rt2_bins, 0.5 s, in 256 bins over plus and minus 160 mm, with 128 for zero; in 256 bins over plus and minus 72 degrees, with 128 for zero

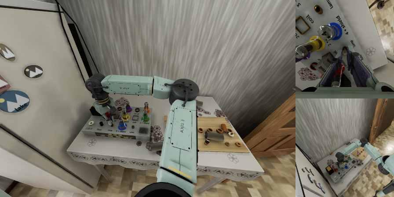R 516 366 108, 0 0 -100, -95 30 0, 13. Base. Head 20 38. Camera 237 30 564, 74 27 -62, 34 -94 0

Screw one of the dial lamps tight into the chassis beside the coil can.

0 129 128 118 128 128 128 238 128 128 128 128 128
